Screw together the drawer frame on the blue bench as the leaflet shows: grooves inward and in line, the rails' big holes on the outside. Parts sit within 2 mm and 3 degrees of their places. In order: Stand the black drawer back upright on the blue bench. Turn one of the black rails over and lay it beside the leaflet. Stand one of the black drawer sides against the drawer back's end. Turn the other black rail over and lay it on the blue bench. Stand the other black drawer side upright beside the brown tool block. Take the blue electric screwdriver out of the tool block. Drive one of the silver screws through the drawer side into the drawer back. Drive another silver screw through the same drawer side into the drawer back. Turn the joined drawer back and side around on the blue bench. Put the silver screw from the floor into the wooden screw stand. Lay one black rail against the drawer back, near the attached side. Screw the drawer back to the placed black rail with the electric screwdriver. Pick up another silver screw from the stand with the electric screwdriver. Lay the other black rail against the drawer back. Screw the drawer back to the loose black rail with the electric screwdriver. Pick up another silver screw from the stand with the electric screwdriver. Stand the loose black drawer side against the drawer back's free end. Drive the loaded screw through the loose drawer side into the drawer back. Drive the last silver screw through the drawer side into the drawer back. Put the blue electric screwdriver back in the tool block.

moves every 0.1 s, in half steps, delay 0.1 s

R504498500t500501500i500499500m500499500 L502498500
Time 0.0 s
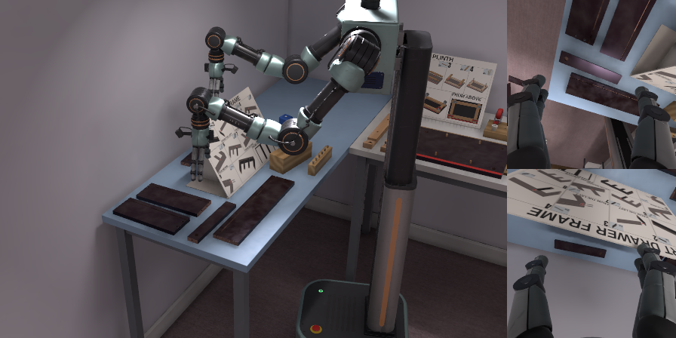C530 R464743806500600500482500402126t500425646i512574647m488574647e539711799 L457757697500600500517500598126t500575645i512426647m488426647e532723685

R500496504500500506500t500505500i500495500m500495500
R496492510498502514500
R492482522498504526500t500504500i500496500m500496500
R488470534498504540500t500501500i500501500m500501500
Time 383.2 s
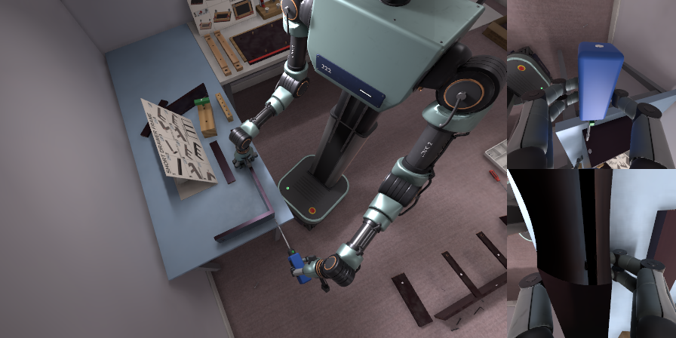C566 R472759375500600500409500459009t500486629i512512630m488512630e529683428 L527750256460591507415466460035t500529646i512477644m488477644e601677311

hold
R501500504
R501506504502500499500
R504512505502500496500
R506520508
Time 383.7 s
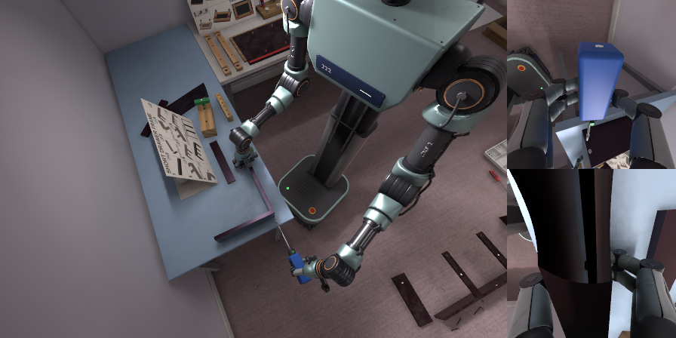C566 R472759375500600500409500459009t500486629i512512631m488512630e529683428 L527750256460591507415466460035t500529646i512477644m488477644e601677311

R508528511504500495500
R511532512
R512538513
hold
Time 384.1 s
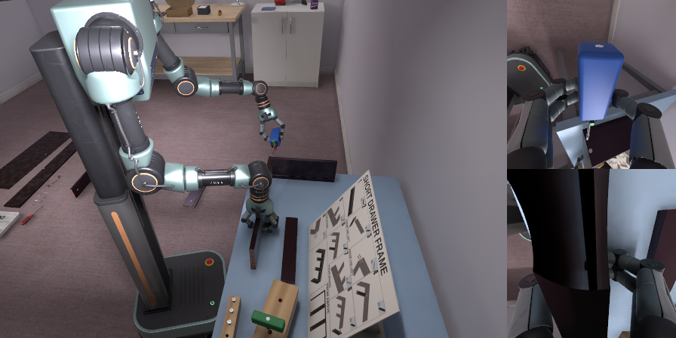C538 R498708432500600500599500484009t500486629i512512630m488512630e423632418 L517699561530591472593466487035t500529646i512477644m488477644e427625556

R482538496499500508500
hold
hold
hold
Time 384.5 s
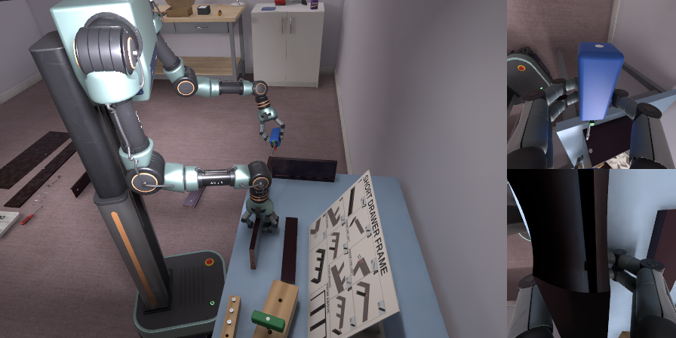C538 R498708432500600500599500484009t500486628i512512630m488512630e423632418 L517699561530591472593466487035t500529646i512477644m488477644e427625556

L502498494
L503500491499500497500
L504502489
L504502489499498497500
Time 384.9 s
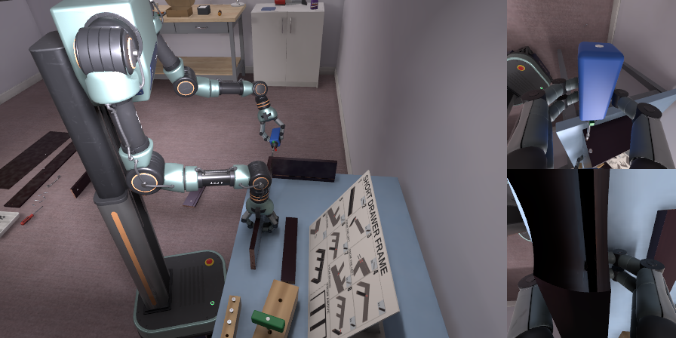C538 R498708432500600500599500484009t500486628i512512630m488512630e423632418 L517699560530591471593465487035t500529646i512477644m488477644e426626555

L502500488
L500498489
L502496490
L502496490
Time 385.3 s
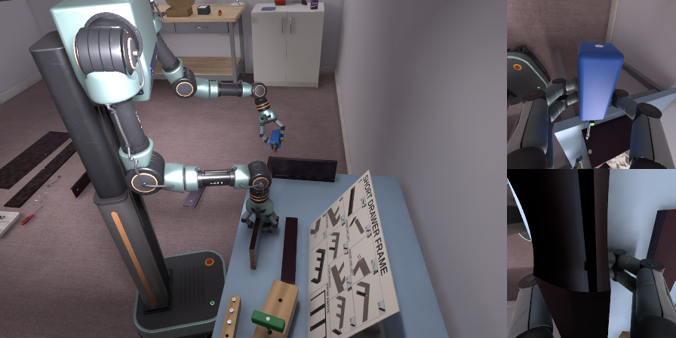C538 R498708432500600500599500484009t500486628i512512630m488512630e423632418 L517700558532590471592464488035t500529646i512477644m488477644e426626554

L502498490
L502498490
L501498492
L501500492
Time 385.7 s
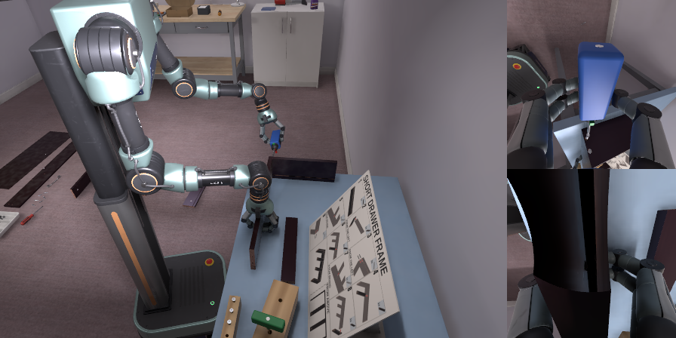C538 R498708432500600500599500484009t500486628i512512630m488512630e423632418 L517700557532590471592464488035t500529646i512477644m488477644e425626553

hold
L503502492
L503502492
L503502492
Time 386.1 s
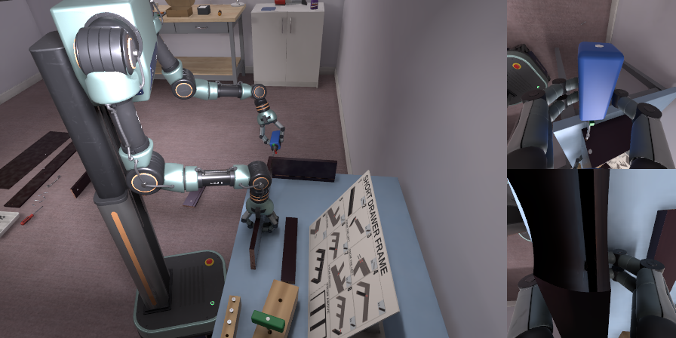C538 R498708432500600500599500484009t500486628i512512630m488512630e423632418 L517701556532590471592464488035t500529646i512477644m488477644e425627553

L502502490
R501502496500500500500 L501498496
hold
hold
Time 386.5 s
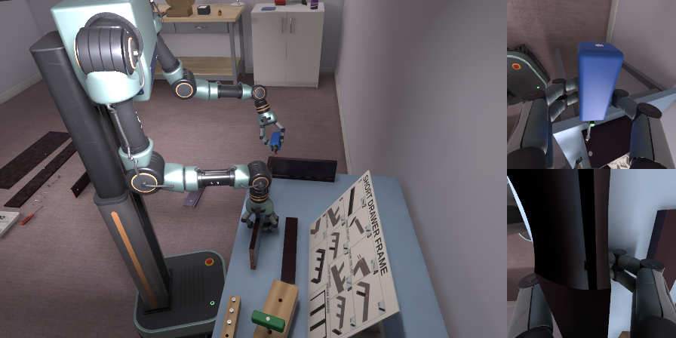C538 R498708432500600500599500484009t500486629i512512630m488512630e422632418 L517702556531590471593464488035t500529646i512477644m488477644e425627553

hold
L496496499
hold
L498496499
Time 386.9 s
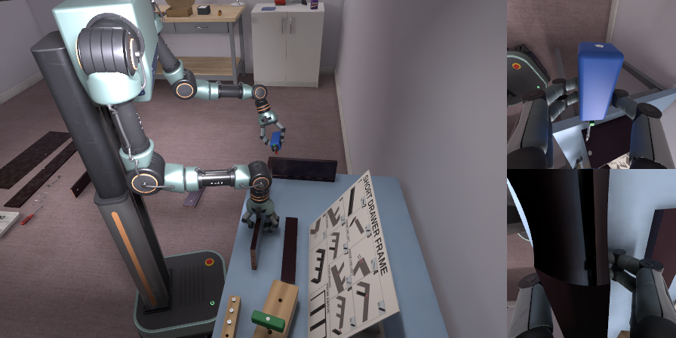C538 R499708431501600500599499484009t500486629i512512630m488512630e422632418 L518701556531590471593464488035t500529646i512477644m488477644e425627553

L498494499
L496492500
hold
hold
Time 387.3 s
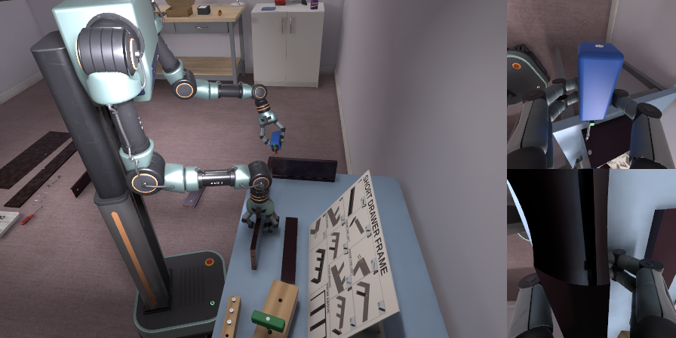C538 R499708431501600500599499484009t500486629i512512630m488512630e422632418 L518701556531590471593464488035t500529646i512477644m488477644e425627553

L500496496
hold
L498496493
L498498493
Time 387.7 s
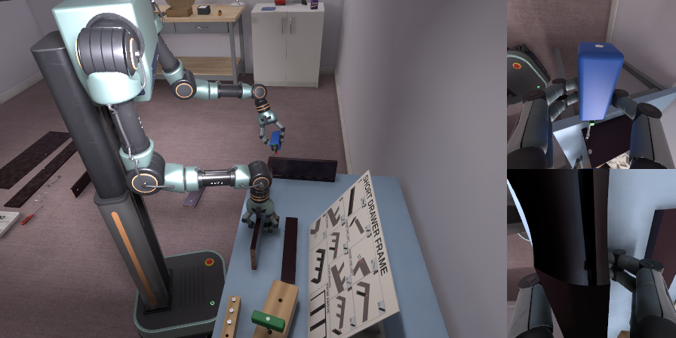C538 R499708431501600500599499484009t500486629i512512630m488512630e422632418 L517701556531590471593464488035t500529646i512477644m488477644e425627553

L496500492
L498502495
L498502495
L498502495
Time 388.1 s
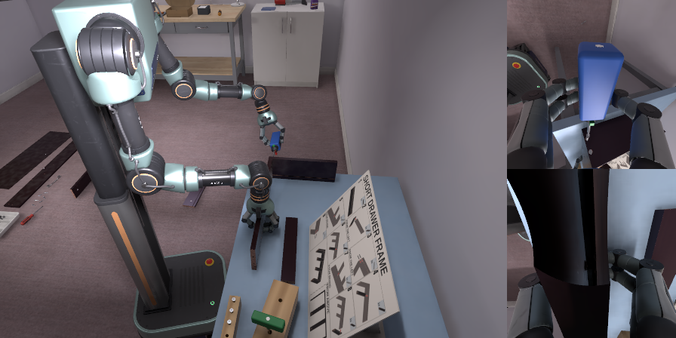C538 R499708431501600500599499484009t500486629i512512630m488512630e422632418 L517701555531590471593464488035t500529646i512477644m488477644e424627552

L498502495
L498502495
L498502493
L498500493
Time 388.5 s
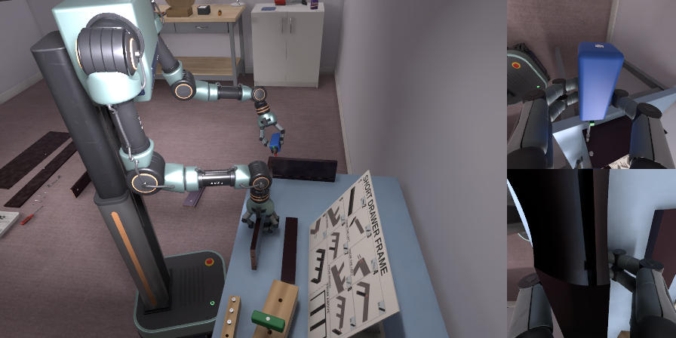C538 R499708431501600500599499484009t500486629i512512630m488512630e422632418 L517702554531590471593464488035t500529646i512477644m488477644e424627552

hold
L497496497
L497496497
hold
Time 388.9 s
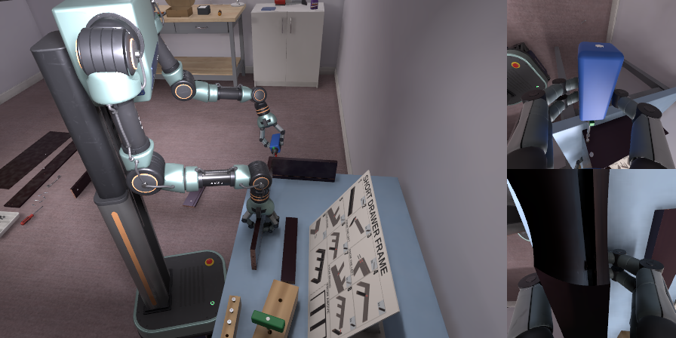C538 R499708431501600500599499484009t500486629i512512630m488512630e422632418 L517703553531590471593464488035t500529646i512477644m488477644e424627551

hold
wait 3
L501496498
hold
hold
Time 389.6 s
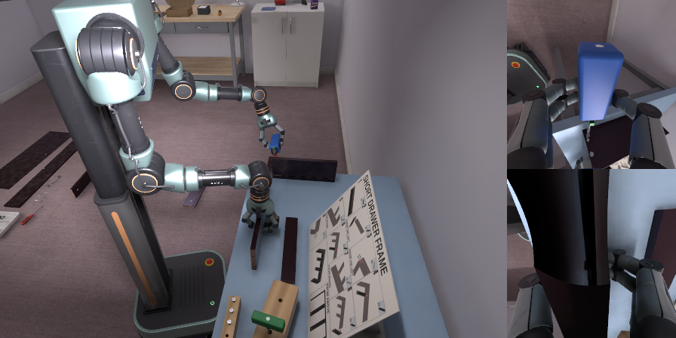C538 R499708431501600500599499484009t500486629i512512630m488512630e422632418 L517703553531590471593464488035t500529646i512477644m488477644e424627551

hold
R494510498
R491518497500500504500
R489524496
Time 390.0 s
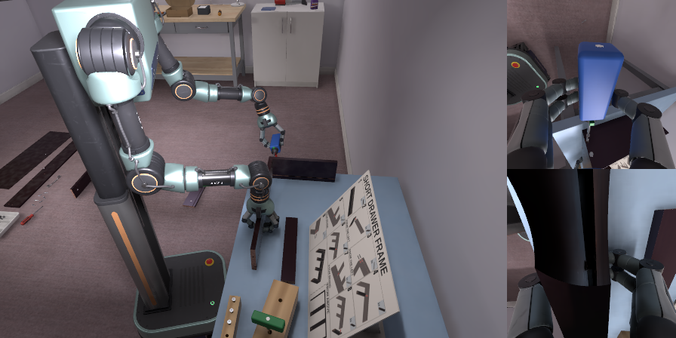C538 R499708431501600500599499484009t500486629i512512630m488512630e422632418 L517703553531590471593464488035t500529646i512477644m488477644e425627551

R484530496 L501498498
R484532496
R484532496500500506500
hold
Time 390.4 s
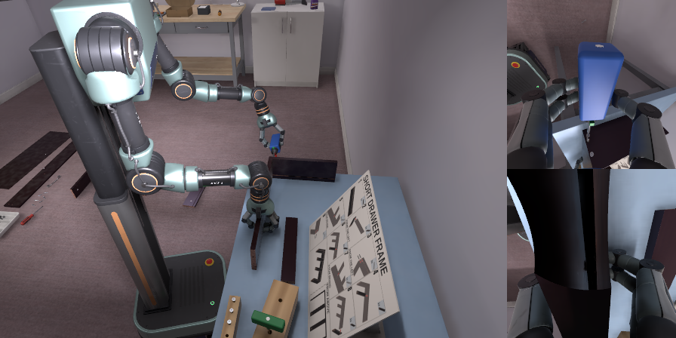C538 R499708431501600500599499484009t500485628i512512630m488512630e423632418 L517703553532590471592464488035t500529646i512477644m488477644e425627551

hold
L500496494
L500496489
L499498485
L498498482
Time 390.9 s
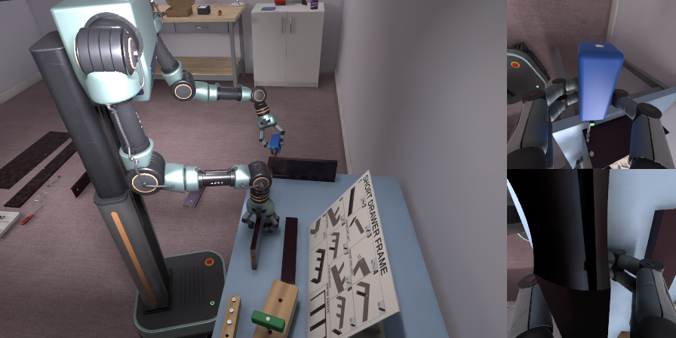C538 R499708431501600500599499484009t500486628i512512630m488512630e423632418 L517703552532590471592464488035t500529646i512477644m488477644e425627550

L499496480
L499496480
L499496478
L498496478
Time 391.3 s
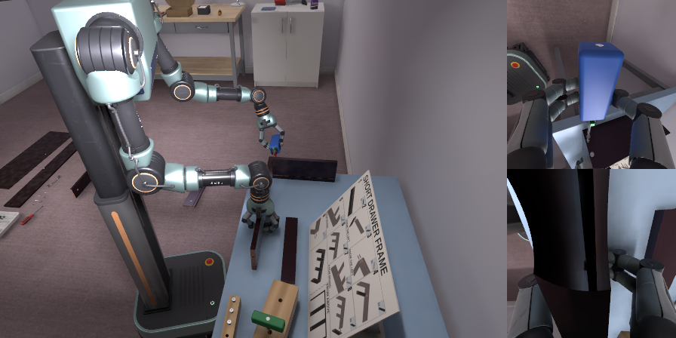C538 R499708431501600500599499484009t500485628i512512630m488512630e423632418 L517703552532591472592464488035t500530646i512477644m488478644e424628549

L498496478
L498498478498502499500
hold
L498498478
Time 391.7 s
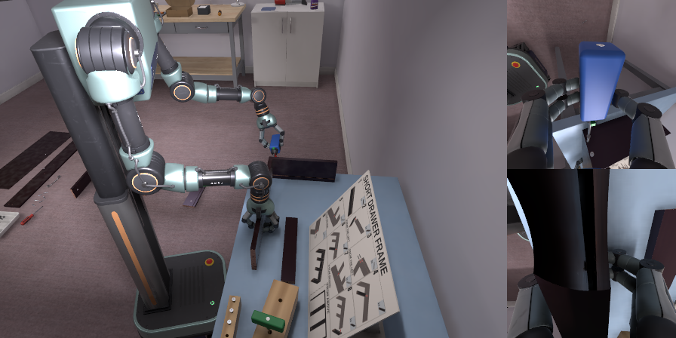C538 R499708431501600500599499484009t500485628i512512630m488512630e423632418 L516703552531591472593464488035t500530647i512478643m488478643e424628549

L498498478
L498498478
hold
hold
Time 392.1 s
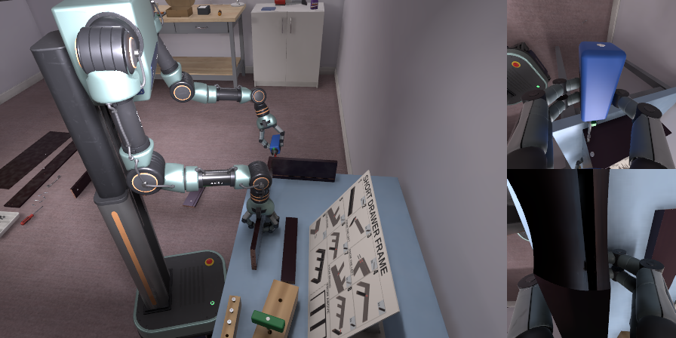C538 R499708431501600500599499484009t500485628i512512630m488512630e423632418 L516703551531591472593465488035t500531647i512478643m488479643e424628549

hold
hold
hold
hold
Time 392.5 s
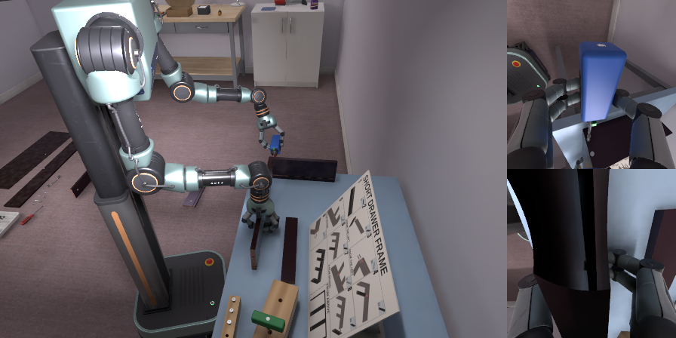C538 R499708431501600500599499484009t500485628i512512630m488512630e423632418 L516703550531591472593465488035t500531647i512479643m488479643e424628548

hold
hold
hold
hold
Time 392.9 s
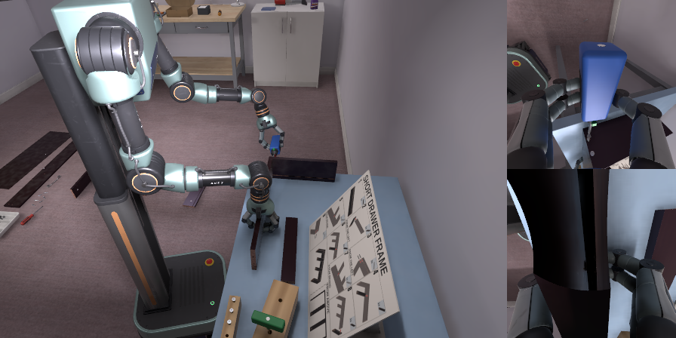C538 R499708431501600500599499484009t500485628i512512630m488512630e423632418 L516703550531591472593465488035t500531647i512479643m488479643e424628548

hold
hold
hold
hold
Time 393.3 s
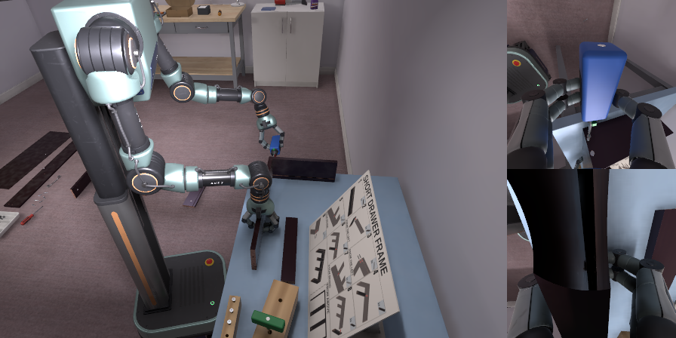C538 R499708431501600500599499484009t500485628i512512630m488512630e423632418 L516703550530591472593465488035t500531647i512479643m488479643e424628548

hold
Lt500456479i500530485m500530486
hold
hold
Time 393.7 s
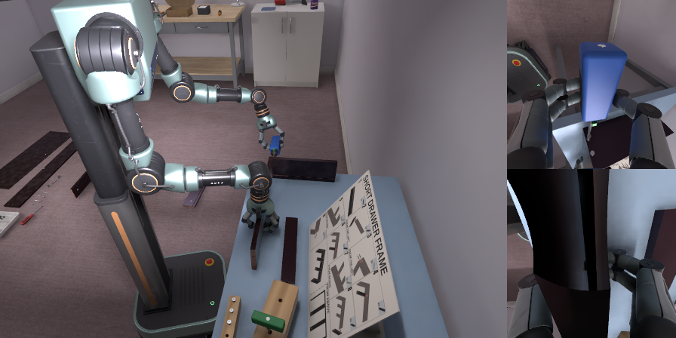C538 R499708431501600500599499484009t500485628i512512630m488512630e423632418 L516703549530591472593465488035t500531647i512479643m488479643e424628548

L501496492
hold
hold
hold
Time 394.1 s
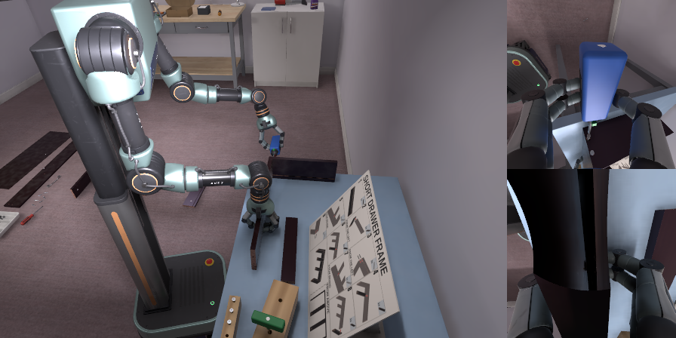C538 R499708431501600500599499484009t500485628i512512630m488512630e423632418 L516703549530591472593465488035t500531647i512479642m488479643e424628548

hold
hold
L501498492
L500496487
L500494483
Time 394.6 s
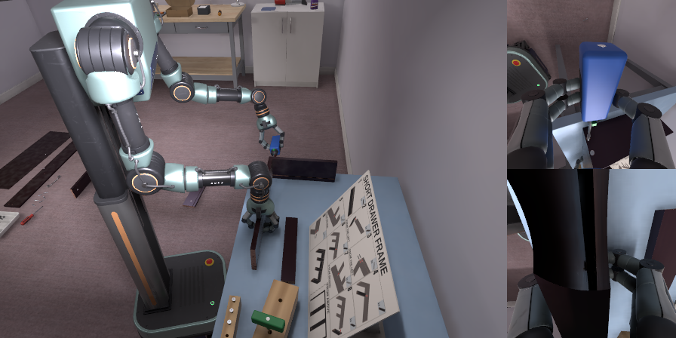C538 R499708431501600500599499484009t500485628i512512630m488512630e423632418 L516703549530591472593465488035t500531647i512479642m488479643e424628548

L499492480
L499494478
hold
L500496477499502497500
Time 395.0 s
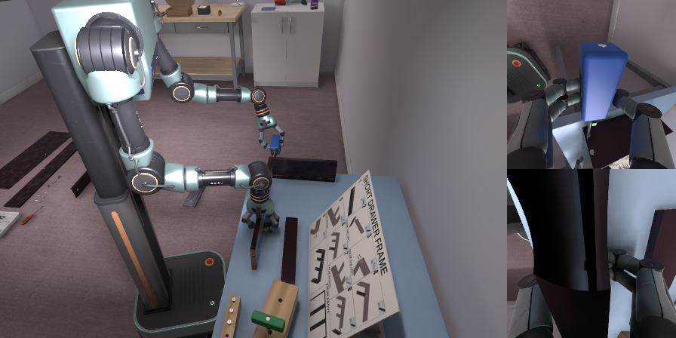C538 R499708431501600500599499484009t500485628i512512630m488512630e423632418 L516702549531591473593465488035t500531647i512479642m488479643e424628547

L498496476
Lt500455475i500525492m500526492
hold
hold
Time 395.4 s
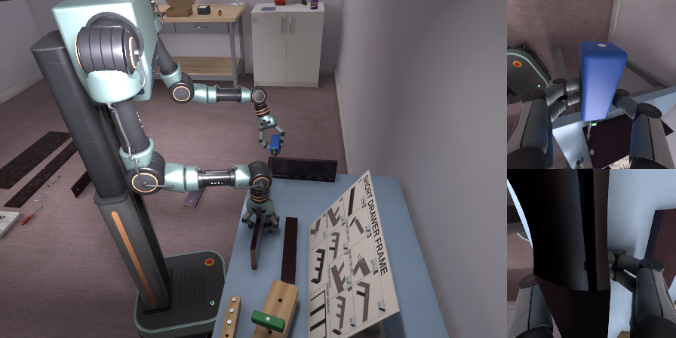C538 R499708431501600500599499484009t500485628i512512630m488512630e423632418 L516702549530591473593465487035t500530647i512478643m488478643e424628547

hold
hold
L498500476
hold
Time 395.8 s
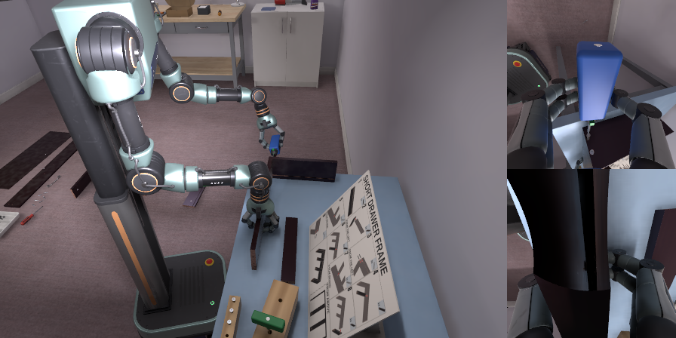C538 R499708431501600500599499484009t500485628i512512630m488512630e423632418 L516702549530591473593465487035t500528646i512476644m488476645e424628547

L498498476
hold
hold
hold
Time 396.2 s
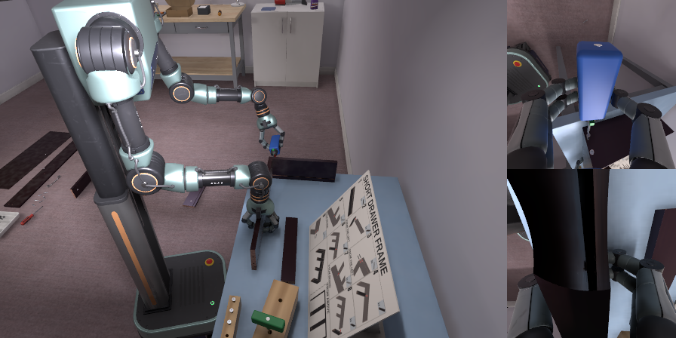C538 R499708431501600500599499484009t500485628i512512630m488512630e423632418 L516702549530591473593466487035t500528646i512476644m488476645e424628547

hold
L498498476
hold
hold
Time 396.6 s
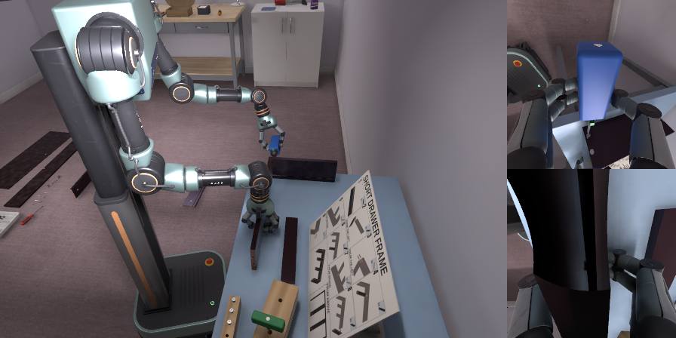C538 R499708431501600500599499484009t500485628i512512630m488512630e423632418 L516702548530592473593466487035t500528646i512476644m488476645e424628547

hold
hold
hold
hold
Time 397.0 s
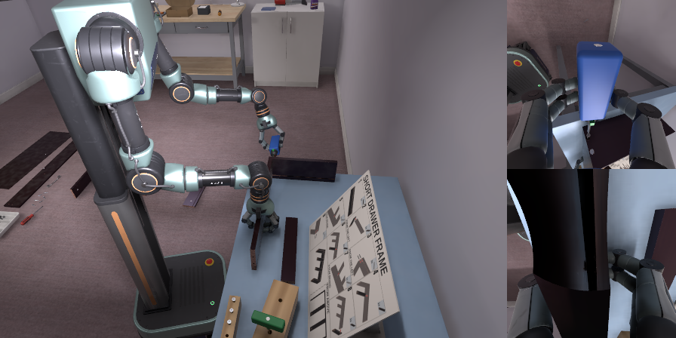C538 R499708431501600500599499484009t500485628i512512630m488512630e423632418 L516702548530592473593466487035t500528646i512476644m488476645e424628546

L499498480
hold
hold
hold
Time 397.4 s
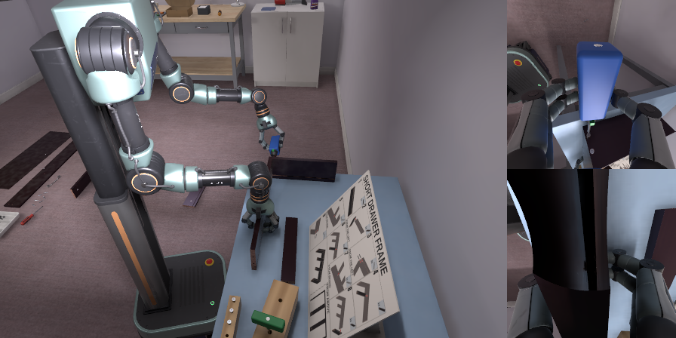C538 R499708431501600500599499484009t500485628i512512630m488512630e423632418 L516702547529592473593466487035t500528646i512476644m488476645e424628546

hold
hold
hold
hold
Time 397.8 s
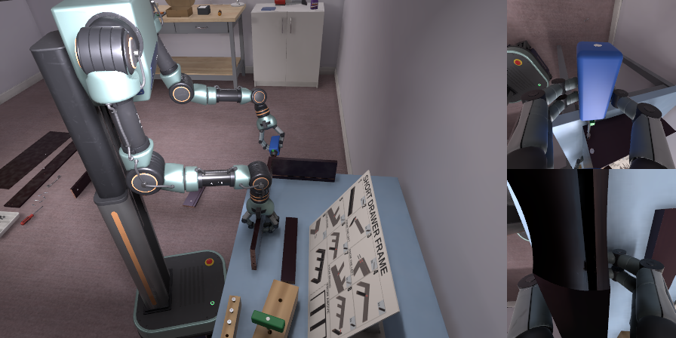C538 R499708431501600500599499484009t500485628i512512630m488512630e422632418 L516702547529592473593466487035t500528646i512476644m488476645e424628546

hold
hold
hold
hold
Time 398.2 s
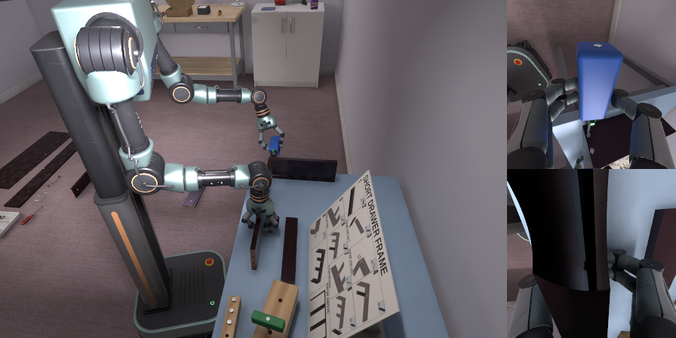C538 R499708431501600500599499484009t500485628i512512630m488512630e422632418 L516702547529592473593466487035t500528646i512476644m488476645e424628546

L500498487498500493500
hold
hold
hold
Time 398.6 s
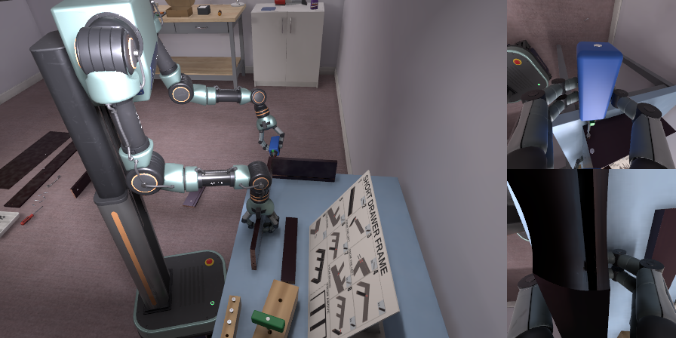C538 R499708431501600500599499484009t500486628i512512630m488512630e422632418 L516702547530592473593466488035t500528646i512476644m488476645e423629546

hold
hold
hold
hold
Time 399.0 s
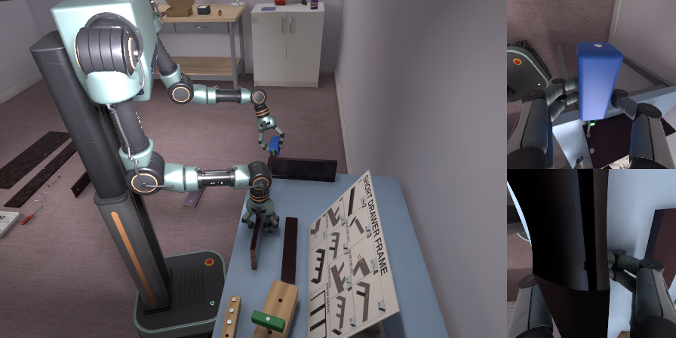C538 R499708431501600500599499484009t500486628i512512630m488512630e422632418 L516702546530592473593466488035t500528646i512476644m488476645e423629546

hold
hold
hold
hold
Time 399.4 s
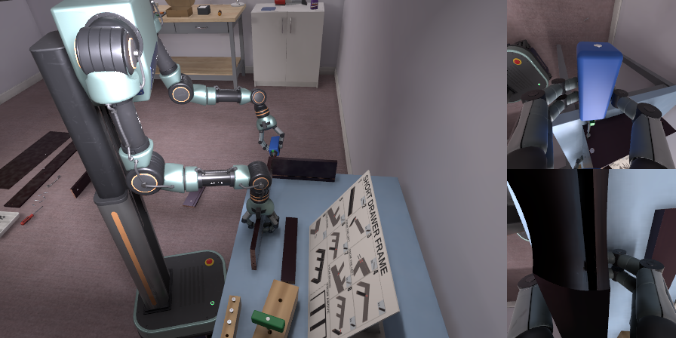C538 R499708431501600500599499484009t500486628i512512630m488512630e422632418 L516702546530592473593466488035t500528646i512476644m488476645e423629546

hold
hold
hold
hold
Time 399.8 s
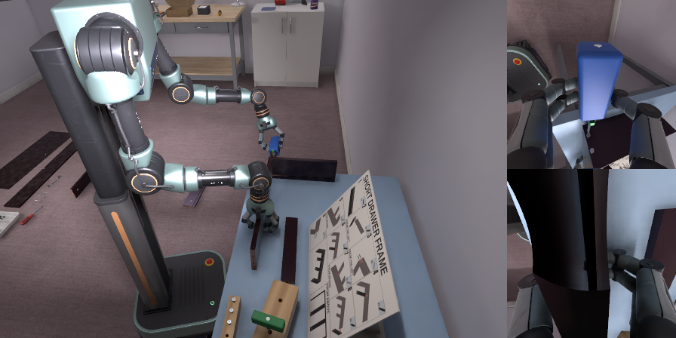C538 R499708431501600500599499484009t500486628i512512630m488512630e422632418 L516702546530591473593466488035t500528646i512476644m488476645e423629546

hold
hold
hold
R486530497501500509500
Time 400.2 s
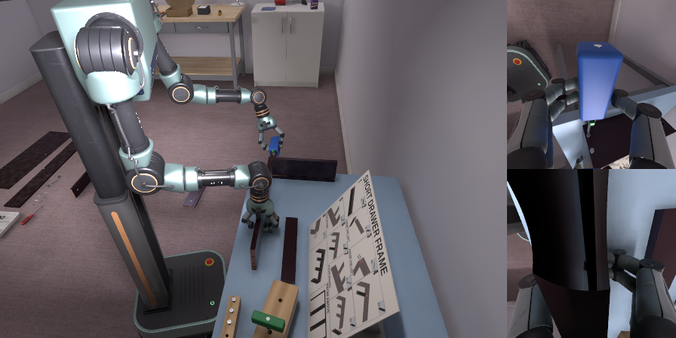C538 R499708431501600500599499484009t500486628i512512630m488512630e422632418 L516702546530591473593466488035t500528646i512476644m488476645e423629546

R486530497500500511500
R486530497500500511500
R486530497500500511500
hold
R486530497500500511500
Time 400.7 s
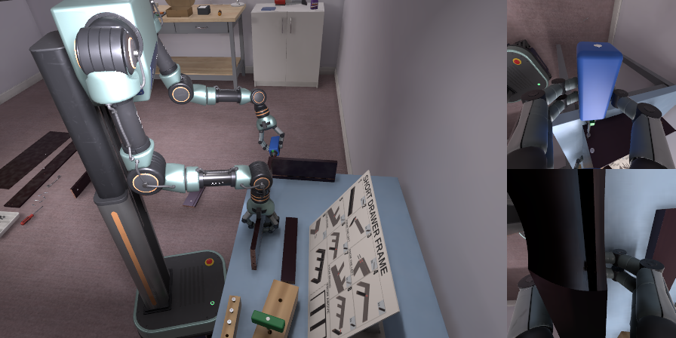C538 R499708431500600500599500484009t500486629i512512630m488512630e423632418 L516702546530591472593466488035t500528646i512476644m488476645e423629546

hold
hold
hold
Lt500458477i500529489m500530488
L501498485
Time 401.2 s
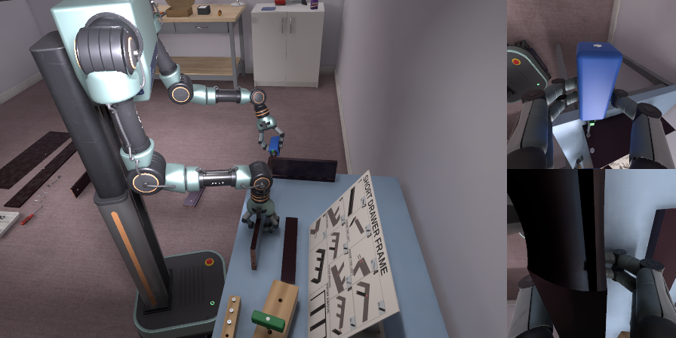C538 R499708431499600500599500484009t500486629i512512630m488512630e423632418 L516702546530591472593465488035t500528646i512476645m488476645e423629546

L501498481
L501498481
L501498479
L500498477
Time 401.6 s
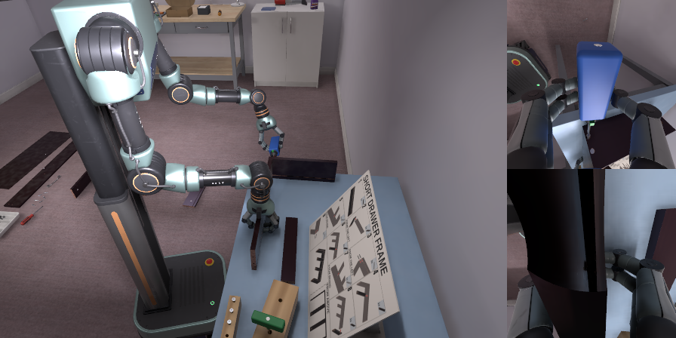C538 R499708431499600500599501484009t500486629i512512630m488512630e423632418 L516702546531591473593465487035t500528646i512476645m488476645e423629545

hold
L500498477
hold
hold
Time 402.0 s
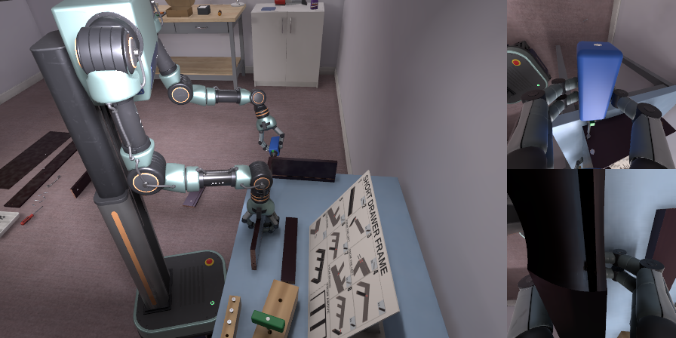C538 R499708431499600500599501484009t500486629i512512630m488512630e423632418 L516702546530591473593465487035t500528646i512476644m488476644e423629545

L501496475
hold
hold
L500498477
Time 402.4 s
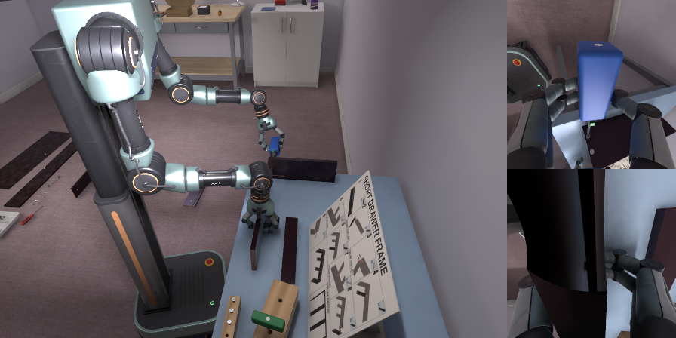C538 R499708431499600500599501484009t500486629i512512630m488512630e423632417 L516702546530592474593466487035t500529646i512476644m488476644e423629545

hold
hold
hold
hold
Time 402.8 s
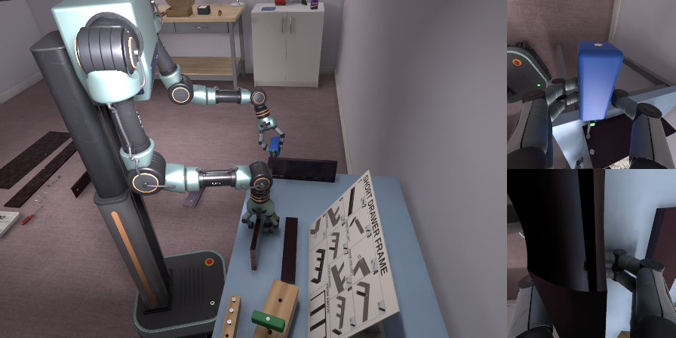C538 R499708431499600500599501484009t500486629i512512630m488512630e423632417 L516702546530592473593466487035t500529646i512476644m488476644e423629545

hold
L500498477
hold
hold
